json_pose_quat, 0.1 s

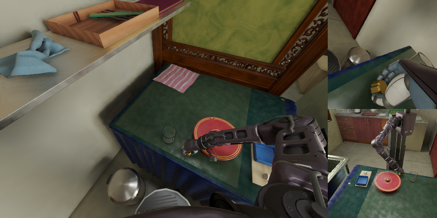R 344 -186 23, -1 0 -100, 26 97 0, 25, tips 13 21 104, 20 58 105, 5 59 104, -9 36 47, -18 35 43. Base. Camera 126 -14 724, 62 -9 -78, -15 -99 0
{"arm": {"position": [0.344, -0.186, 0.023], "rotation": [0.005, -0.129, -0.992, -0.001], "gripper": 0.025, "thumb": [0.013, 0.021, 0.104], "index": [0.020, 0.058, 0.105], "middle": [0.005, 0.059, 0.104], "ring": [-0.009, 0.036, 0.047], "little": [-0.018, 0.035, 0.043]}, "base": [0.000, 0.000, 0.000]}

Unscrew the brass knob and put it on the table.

{"arm": {"position": [0.344, -0.186, 0.012], "rotation": [0.000, -0.131, -0.991, 0.000], "gripper": 0.010, "thumb": [0.014, 0.034, 0.100], "index": [0.019, 0.052, 0.103], "middle": [0.005, 0.054, 0.104], "ring": [-0.009, 0.036, 0.046], "little": [-0.018, 0.034, 0.044]}}
